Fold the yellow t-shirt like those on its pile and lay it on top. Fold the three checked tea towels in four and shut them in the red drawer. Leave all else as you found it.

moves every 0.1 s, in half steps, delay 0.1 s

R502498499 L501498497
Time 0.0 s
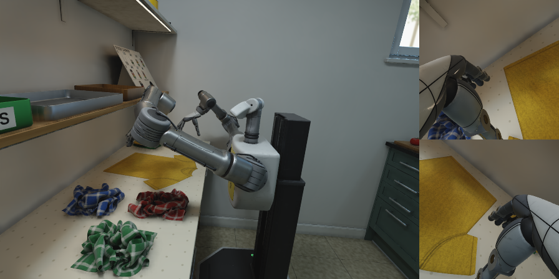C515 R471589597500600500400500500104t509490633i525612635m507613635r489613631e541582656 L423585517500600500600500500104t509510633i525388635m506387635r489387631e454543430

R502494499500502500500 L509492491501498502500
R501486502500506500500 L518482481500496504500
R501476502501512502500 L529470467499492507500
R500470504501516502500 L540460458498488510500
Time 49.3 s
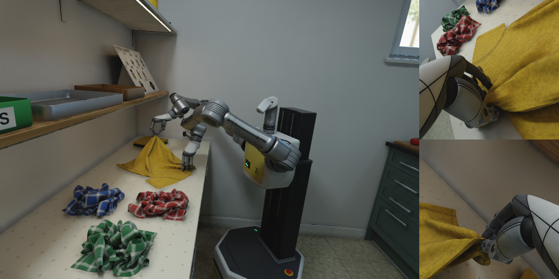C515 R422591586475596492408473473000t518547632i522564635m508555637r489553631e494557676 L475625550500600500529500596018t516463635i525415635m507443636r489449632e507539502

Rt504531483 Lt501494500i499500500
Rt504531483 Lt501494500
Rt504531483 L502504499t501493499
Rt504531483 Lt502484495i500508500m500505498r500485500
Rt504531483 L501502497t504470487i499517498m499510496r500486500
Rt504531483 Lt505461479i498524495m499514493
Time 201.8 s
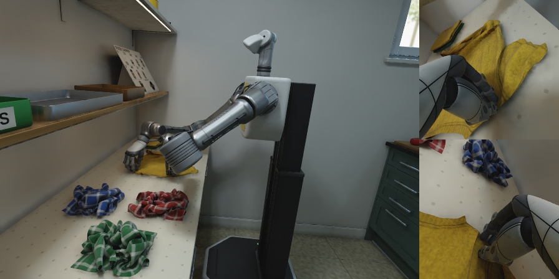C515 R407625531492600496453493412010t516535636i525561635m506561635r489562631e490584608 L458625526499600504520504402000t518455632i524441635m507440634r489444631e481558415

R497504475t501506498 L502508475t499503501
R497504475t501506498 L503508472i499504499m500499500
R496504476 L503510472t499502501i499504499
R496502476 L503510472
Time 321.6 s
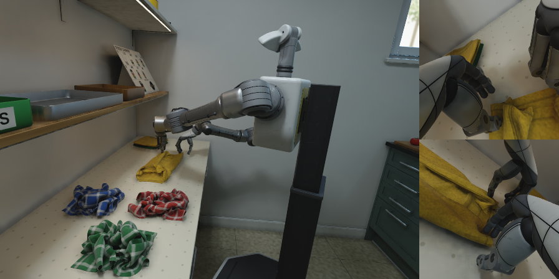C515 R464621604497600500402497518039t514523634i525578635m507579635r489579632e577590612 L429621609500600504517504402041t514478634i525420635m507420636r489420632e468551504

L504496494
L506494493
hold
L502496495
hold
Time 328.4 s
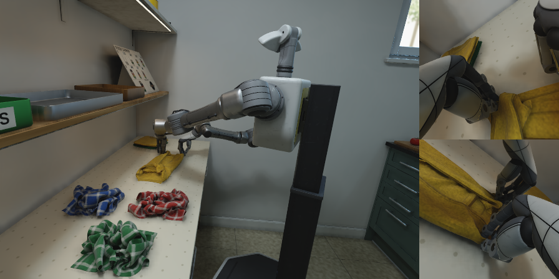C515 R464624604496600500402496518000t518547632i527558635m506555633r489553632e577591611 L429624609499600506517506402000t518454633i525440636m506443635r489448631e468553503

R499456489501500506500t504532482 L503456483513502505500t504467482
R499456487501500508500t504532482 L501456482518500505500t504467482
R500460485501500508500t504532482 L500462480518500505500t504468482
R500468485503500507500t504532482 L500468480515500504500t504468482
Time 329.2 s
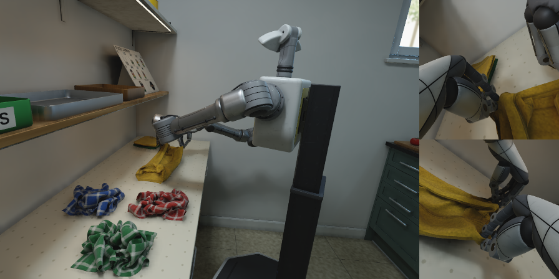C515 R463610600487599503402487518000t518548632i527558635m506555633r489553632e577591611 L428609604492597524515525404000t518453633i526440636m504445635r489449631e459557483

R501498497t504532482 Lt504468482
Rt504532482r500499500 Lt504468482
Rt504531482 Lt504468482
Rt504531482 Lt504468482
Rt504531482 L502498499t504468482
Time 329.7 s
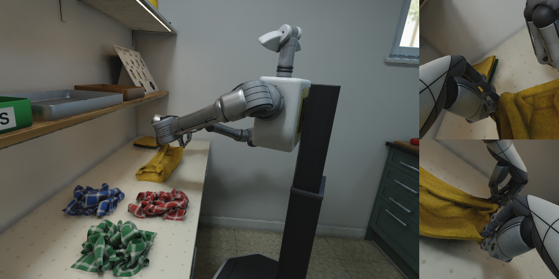C515 R463610600487599503402487518000t518548632i526559635m506555633r489552632e576590611 L428609604492597524515525404000t518453633i526440636m504445635r489449631e459557483

R498498496t504531482 L500500500t504468482
Rt504531482 Lt504468482
R501498497t504531482 Lt504468482
Rt504531482 Lt504468482
Rt504531482 L503496497t504468482
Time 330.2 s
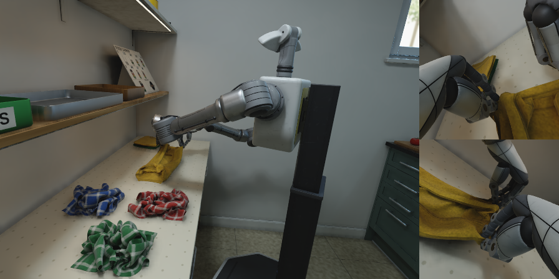C515 R463610600487599503402487518000t518548632i526559635m506555633r489552632e576591611 L428610604493597524515525404000t518453633i526440636m504445635r489449631e459557483

R500490491499500503500t504531482 L502490490503500501500t504468482
R501480484t504531482 L501480482505500502500t504468482
R501468473502500504500t504531482 L499470470510500502500t504468482
R499460465502498505500t504531482 L500462461513500505500t504468482
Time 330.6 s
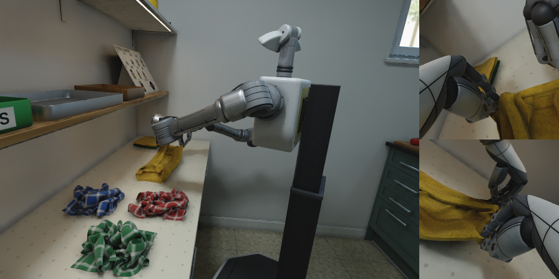C515 R463607598486599502403486518000t518548632i526559635m506555633r489552632e576591611 L428607602491596527515528405000t518453633i526440636m504445635r489449631e458558480

R499458459501498506500t504531482 L499458454516500506500t504468482
R499456454501500506500t504531482 L499458450516500506500t504468482
R498460452501500506500t504531482 L498462448517502503500t504468482
R497464451501500506500t504531482 L497466446517502503500t504468482
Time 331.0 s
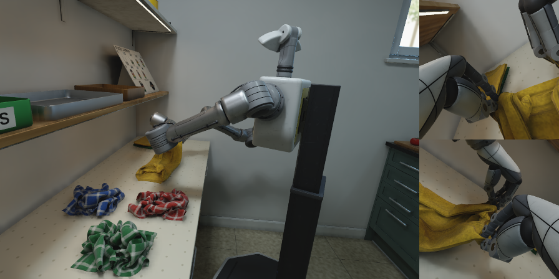C515 R462598589481598503403481517000t518548632i526559635m506555633r489552632e573591609 L427598593487592537514539409000t518453633i526440636m504445635r489449631e456562467

R498468448t504531482 L497472444513502505500t504468482
R497470446501500502500t504531482 L498474442511502504500t504468482e493500437
R497474446502500504500t504531482 L499474441508502503500t504468482e493494437
R498476442t504531482 L499476439508500503500t504468482e496494438
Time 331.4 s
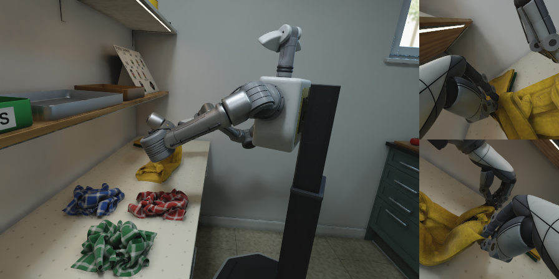C515 R461592578478597504404478517000t518548632i526559635m506555633r489552632e567592605 L426592581485588546511548413000t518453633i526440636m504445635r489449631e455565452

R497478440501500502500t504531482 L498480437508500503500t504468482e500496436
R497480440502500504500t504531482 L497482435508502503500t504468482e502496437
R497484440t504531482 L498484437508502503500t504468482
R497488440499498503500t504531482 L498490437505502502500t504468482
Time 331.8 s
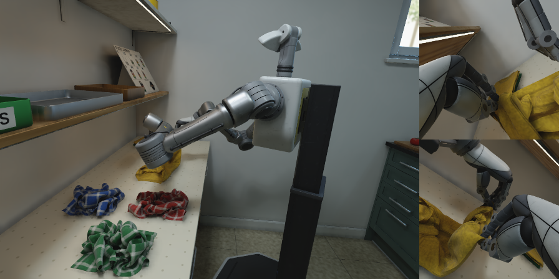C515 R460588565476597505405475517000t518548632i526559635m506555633r489552632e560594598 L425587568483584551510553416000t518453633i526440636m504445635r489449631e456565437

R497494440t504531482 L499496439t504468482
R496500443500500500500t504531482m500492496e471502469 L497500440497500499500t504468482
R495506441499500498500t504531482e468500468 L495504441495498498500t504468482
R495508441498500496500t504531482e471502465 L495508441492498497500t504468482
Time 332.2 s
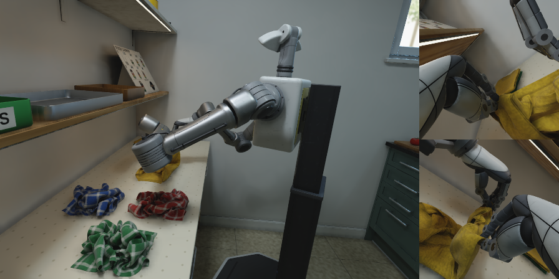C515 R459587552475597504405475517000t518548632i526559635m506554633r489552632e554595591 L424587554482584551509553416000t518453633i526440636m504445635r489449631e457563424

R497512440498500496500t504532482e469490481 L497512440490498498500t504468482
R497516440500500496500t504532483m500492496e468482493 L497516440490498498500t504468482
R496520443498500496500t504532483e466478498 L496518443490498498500t504468482
R496522443498500496500t504532482i495478489e463472506 L497520444490500498500t504468482
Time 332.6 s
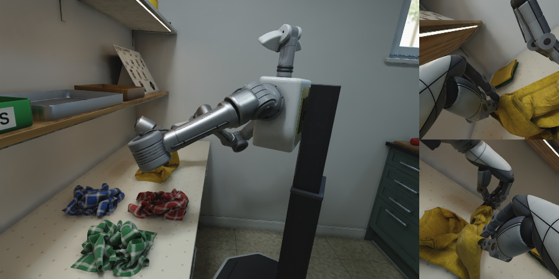C515 R457591539478597504404478517000t518548633i526559636m506554634r489552632e547593586 L423590541483587546512548413000t518453633i526440636m504445635r489449631e458557413

R496524447498498496500t504532482m500491496e463470506 L497524446489500496500t504468482
R496522452498498495500t504532481i495477489r500499500e473484488 L496524449489498496500t504468482
R496526453498500495500t504532482e480498472 L496526453486498493500t504468482
R498532452497500493500t504532482m500491495 L497530455483498492500t504468482
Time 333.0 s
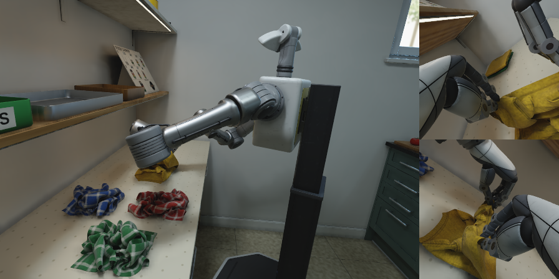C515 R456596527482598503403481517000t518549633i525559636m506554634r489552632e540589585 L421596529485591539514541410000t518453633i526440636m504445635r489449631e459551404

R497536455499500492500t504532482i495476489 L496534458481498493500t504468482
R496540458499500492500t504532482 L498538461479498492500t504468482
R499542463498500495500t504532482 L498540466481498493500t504468482
R499538470498498495500t504532482m499491495 L497538470484498494500t504468482
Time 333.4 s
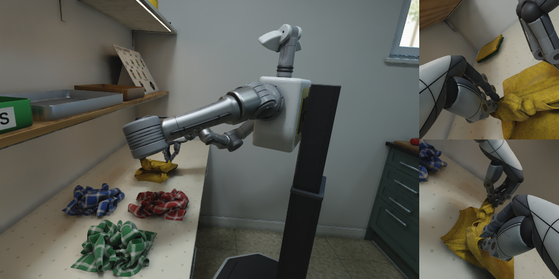C515 R455605517488599502402488518000t518549633i525559636m507554634r489551632e538590577 L420605519490596526518527405000t518453633i526440636m504445635r489449631e458544402

R500528476498498496500t504533481 L501530478487498495500t504468482
R501522484498500496500t504533481 L502520486489498496500t504468482
R503512492t504533481m499491495 L503510492t504468482
Rt504533481 Lt504468482
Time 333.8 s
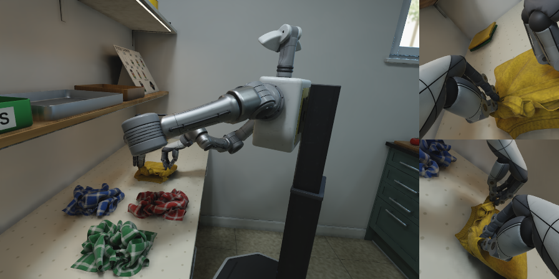C515 R455612513491600501402491517000t518548633i525559636m507554634r489551632e538592573 L420611514493598518520519404000t518453633i526440636m504445635r489449631e457542402

Rt504533481 Lt504468482
Rt504533481 Lt504468482
Rt504533481 Lt504468482
Rt504533481 Lt504468482
Rt504533481 L503498503t504468482
R503498503t504533481 L502498505t504468482
Rt504533481 Lt504468482
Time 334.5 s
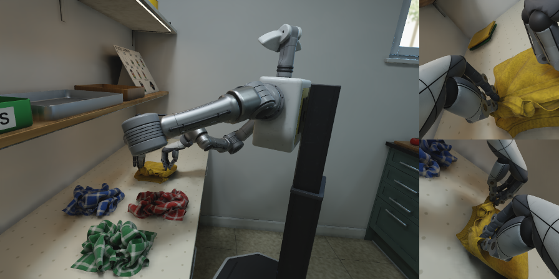C515 R455612513491600501402491517000t518548633i525559636m506554634r489551632e538592572 L420612514493598517520518404000t518453633i526440636m504445635r489449631e457542402

R503498503t504533481 Lt504468482
Rt504533481 Lt504468482
Rt504533481 Lt504468482
R503500501t504533481 L504498500498500501500t504468482
R503504501t504533481 L503504501497500499500t504468482
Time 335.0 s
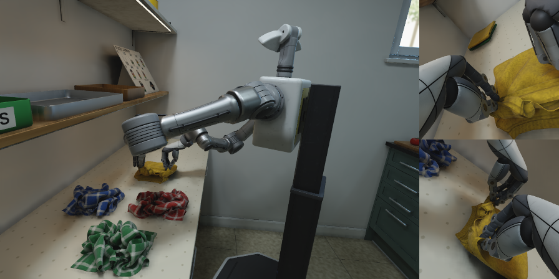C515 R455612513491600501402491517000t518548633i525559636m506554634r489551632e538592573 L420612514493598517520518404000t518453633i526440636m504445635r489449631e457542402

R502510499499500498500t504533481 L501510502495500498500t504468482
R502516499t504533481 L500514500492500497500t504468482
R502520499501500497500t504533481e498498501 L500516500492500497500t504468482
R503522501500500496500t504533481 L501518502492500497500t504468482
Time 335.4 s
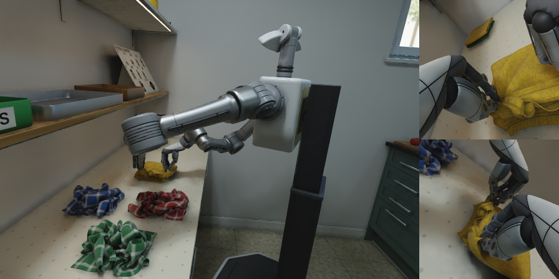C515 R455614513492600501402492517000t518548633i525559636m506554634r489551632e539593572 L420614514494599514520514403000t518453633i526440636m504445635r489449631e456542404

R503520501t504533481 L501522502491500495500t504468482
R502518499498502496500t504533481 L499520503491500495500t504468482
R502516499t504533481 L498514501492500497500t504468482
R502512499t504533481 L502510499t504468482
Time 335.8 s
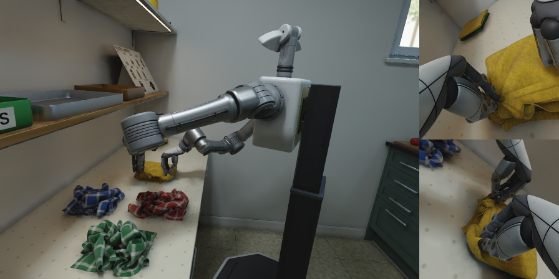C515 R455619513495600501402495518000t518548633i525559636m506554634r489551632e539593572 L419619514498600508520508402000t518453633i526440636m504445635r489449631e454542408

R504506500t504533481 L503506501497500499500t504468482
Rt504533481 Lt504468482
R503500501t504533481 Lt504468482
Rt504533481 Lt504468482
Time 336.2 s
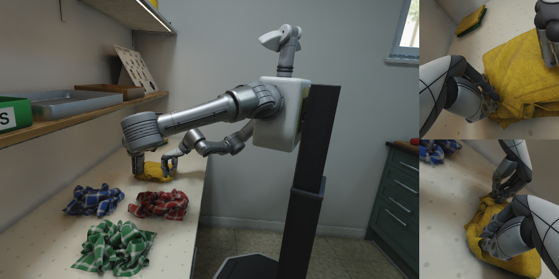C515 R455621512496600501402496518000t518548633i525559636m506554634r489551632e540594572 L419621514499600505520505402000t518453633i526440636m504445635r489449631e454542409

Rt504533481 Lt504468482
Rt504532482 Lt504468482r500499500
Rt502521489i497486493m500499498r499507501 Lt502480489i496515493m501502497r500493501
Rt497493499i499507499m500514501r499518501 Lt497506499i498494498m502486500r500481502
Rt495471502i500524500m500527502r500529502 Lt495528502i498483499m502473501r500471501
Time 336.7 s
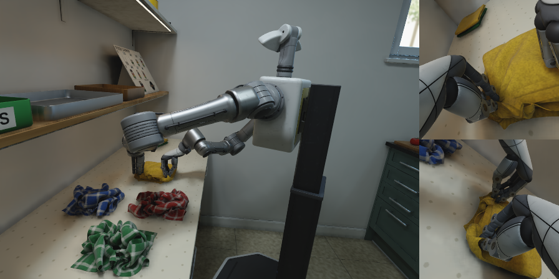C515 R455621512496600501402496518000t518548633i526559636m506554634r489552632e540594572 L419621514499600505520505402000t518453632i526440636m504445635r489447632e454542409

Rt494466502i499521500m500524502r500526499 Lt494532502i500477500r500478499
Rt496474501i499522499m500518500 Li500480500m501483500r500489498
Rt499491500i499513499r500507498 Lt499509500i500490500r500493499
Rt500499500i499507499 Li499497500m500497500
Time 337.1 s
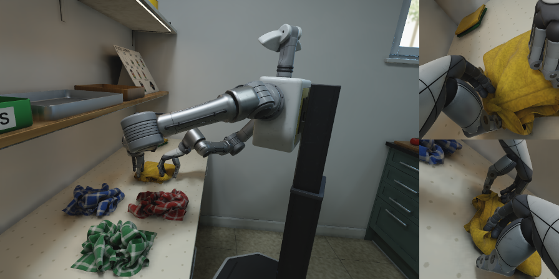C515 R455621512496600501402496518047t513518634i525582635m506581635r488583632e540594572 L419621514499600505520505402047t513482634i525418635m506418635r489420632e454542409

Ri500499500
Ri501496501
Ri501496501 Lm500501500
hold
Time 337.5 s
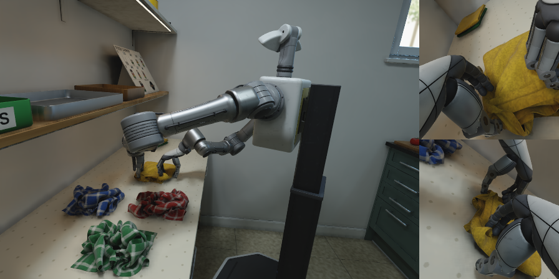C515 R455621512496600501402496518053t513517634i524587635m506585635r488585631e540594572 L419621514499600505520505402052t513483634i524415635m507415635r489415632e454542409

hold
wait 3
R503496501
R503488501 L503488501
R503476501 L504476498
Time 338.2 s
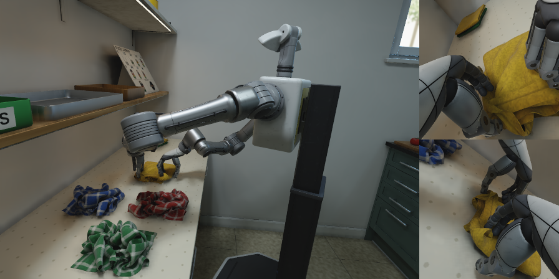C515 R455621512496600501402496518052t513517634i525585635m506585635r488585631e540594572 L419621514499600505520505402052t513483634i524415635m507415635r489415632e454542409

R504466500 L504466498
R504464500 L504462500
R503470501501500497500 L504468498
R503476501e484488503 L504478498
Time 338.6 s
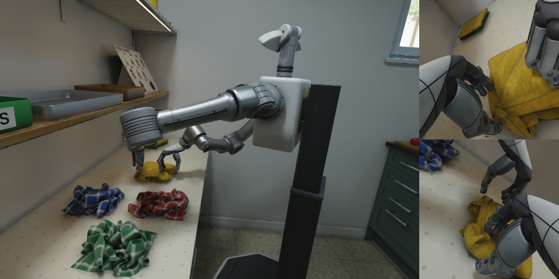C515 R455614512496600501402496518052t513517634i525585635m506585635r488585631e538593571 L419614514499600505521505402052t513483634i524415635m507415635r489415632e453539408

R503486501 L503488501
R503494501
L503496501
hold
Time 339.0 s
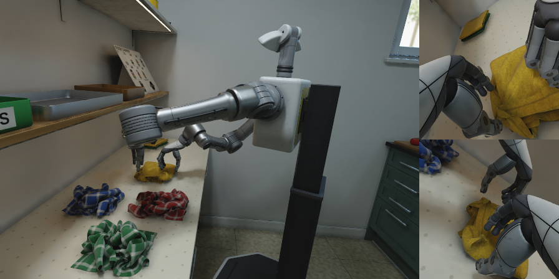C515 R455612512497600501402497518052t513517634i525585635m506585635r488585631e536591572 L419612514499600505520505402052t513483634i524415635m507415635r489415632e453537407

hold
hold
R497498499501504502500t500499500i500501500m500501501r500501500 L503500501500502500500t500501500m500499500r500499500
R493500499499510503500 L503500501500506500500
R488502499499516503500 L502504499500510500500r500499500
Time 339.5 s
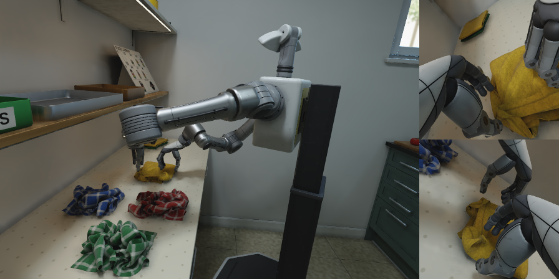C515 R455612512496600501402496520053t513517634i525585635m506586635r488586631e536591571 L419612513499600505519505402052t513484634i524415635m507415635r489415632e453537407

R486502498501522502500 L502506499500512500500
R486506498501526502500 L501508502500514500500e490488518
R488510499501526502500e484488479 L500512500498516501500e489488520
R493512499501524502500e477482493 L503516501498516501500e491496519
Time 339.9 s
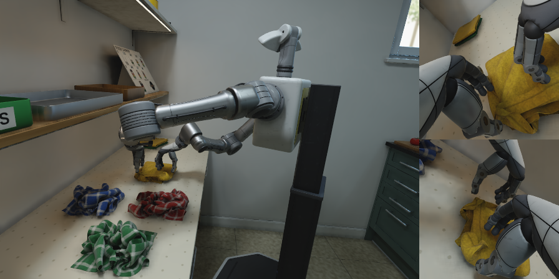C515 R451614512496600502407495537053t513516634i525586635m506586636r488586631e535591565 L418614513500600505510505401053t513484634i524415635m507415635r488414632e452535409

R496514500501522502500e477482497 L503516503500514500500e492502517
R500518500501514502500e486488502 L503518501
R502522499e493492508 L502518499
R503520501e499496507 L504516500
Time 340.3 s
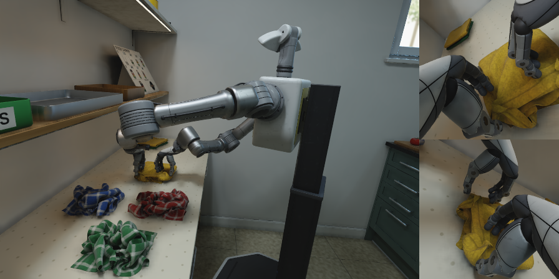C515 R450618512495600503413494548053t513516634i525586635m506586636r488586631e531588564 L418619513500600505502505400053t513484634i524415635m507415635r488414632e450534412

R503516501e501500502 L504510500
R503508501 L504506500
hold
L503498501
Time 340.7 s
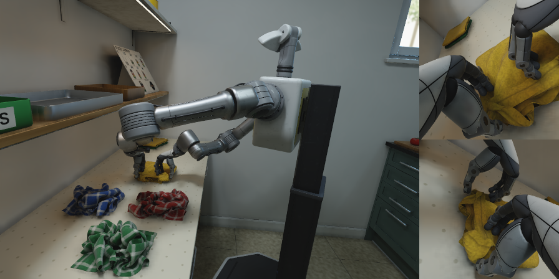C515 R450621512495600503413494548053t513516634i525586635m506586636r488586631e531588565 L419621513500600505502505400053t513484634i524415635m507415635r488414632e451536413

hold
R503500501 L503498501
R503508501 L503506501
R503516501 L503516501
R501518502 L503520503
R501518502 L503516503
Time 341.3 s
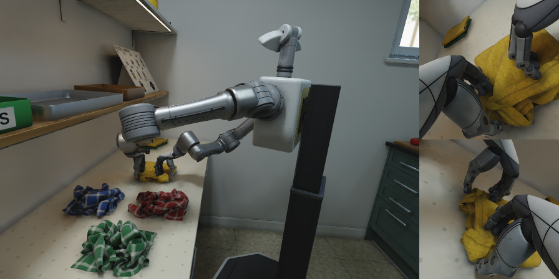C515 R450623512495600503413494548053t513516634i525586635m506586636r488586631e532589565 L419623513500600505502505400053t513484634i524415635m507415635r488414632e451537413

R503512501m500500499 L503510501i501499500
R503508501
R503506501 Lm500499500
Ri500499500
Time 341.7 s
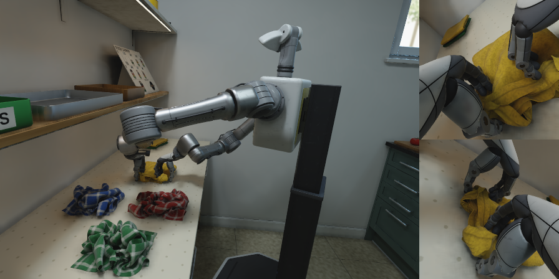C515 R450625512494600503413493548054t513516634i525586635m506586635r488586631e532589565 L419625514500600505502505400053t513484634i525415635m507415635r488414632e451539414

Rm501499501
Li500499501
hold
Li500498501
hold
Rm500499501
Rt500502500i500498500m500498501r500498500 Lt500498500i500502500m500501500r500502500
Rt501505500i500495500m500495500r500495500 Lt501495500i500506500m500505500r500505500
Rt501508500i500491500m500492500r500492500 Lt501491500i500509500m500508500r500509500
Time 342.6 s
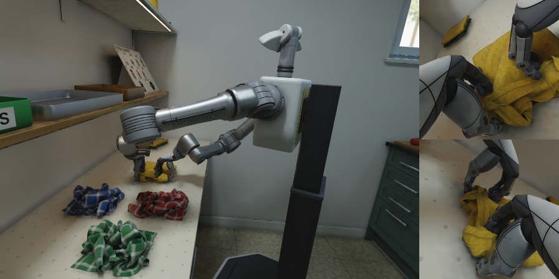C515 R450625512494600503413493548052t513517634i525585635m507586635r488585631e532589565 L418625514500600506502506400052t513483634i525416636m507415635r489415632e451539414

Rt502510500i500489500m500489500r500490500 L504504498t502490500i500512500m500510500r500510500
Rt502511500i500488500m499500500r500489500 Lt502489500i500513499m500511500r500511500
Rt502510500i500487500m500502500r500489500 Lt502490500i500514499m500511500r500511500
R505504498t502510500i499500499r500489500 Lt502490500i500513499m500511500r500511500
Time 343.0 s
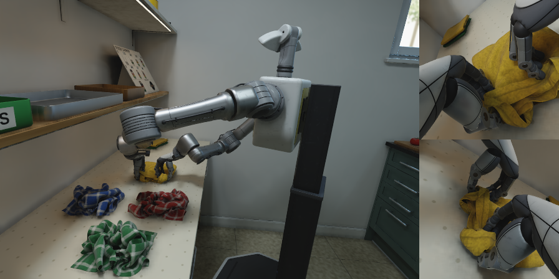C515 R449624512494600503413493548035t515529634i526578636m506582635r488573631e532589565 L418625514500600506502506400028t515472634i525427636m507427635r489428632e451539414

Rt501505500i499495499m500499500r500499500 Lt502491500i500506500m500505500r500506500
Rt501512496i498486497m500493499 L502504499t500497500i500506500m500505500r500505500
Rt502524490i498477495m500489498 Lt501496500m500504500
Rt504532484i497472492m500486497 Lt500493498i499507498m500503499r500505500
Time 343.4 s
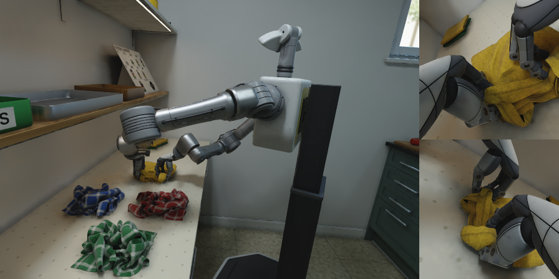C515 R450624512494600503413493548021t517540633i525574636m506580635r488570631e532589565 L418625514500600506502506400013t516464634i526434636m507436636r489437632e451539414

Rt502525487i498478492m500489497r500499500 Lt502479493i497514495m500506497r500505499
Rt502522489i498478492m500491498r500498500 Lt503474489i497518493m499508496r500505499
R504506500t502522489 Lt501484493i498513495m500505498
Rt502523489i497478492m499492498r500497500 Lt500489495i498511496m500501500
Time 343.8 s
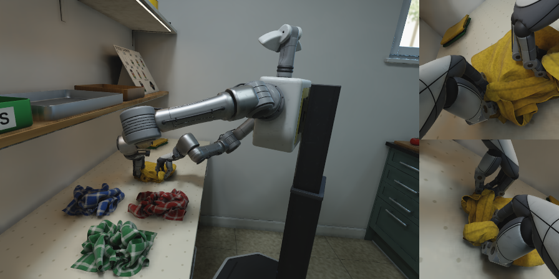C515 R449624512494600503413493548007t518547630i525568635m507573634r488569631e532589565 L418625514500600505502505400000t518454632i525438635m506443632r489442631e451539414

R504504500t502524488i497477492m499491498 L504504498t500492497i498509497
Rt502524487m499491497r500497500 Lt500495498i499508497m500498501
Rt502524487i498476491m500491497r500497500 Lt500497499i499507498m500498501
Rt502525487i497476491m500490497 Lt499499500i499506499
Rt502525487 Lt499499500i499505499m500498501
Rt502526487i496476491r500497500 Lt499500500r500501500
Rt503526486 L503506497t499500500i500504499m500499501
R504506500t503526486i497475490m500490497 Lt499501501i500503499
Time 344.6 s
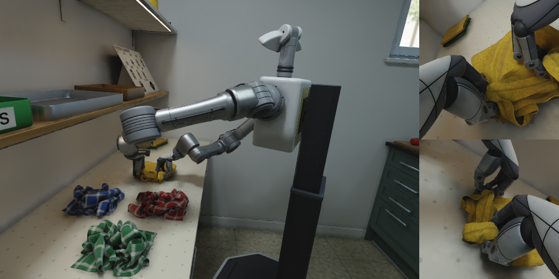C515 R449624512494600503413493548006t518547631i525568636m506571635r489566632e532589565 L418625514500600506502506400001t518456633i525439636m506440634r489444631e451539414

Rt503526486r500497499 Lt499502501m500499501
Rt503527486 Lt500491497i499508497m500502499
Rt503527485m499490496 Lt502477490i497515494m500507497r500501500
Rt503528485i494476490r500497500 Lt504467482i496522490m499510495
Rt503528485 Lt504468483
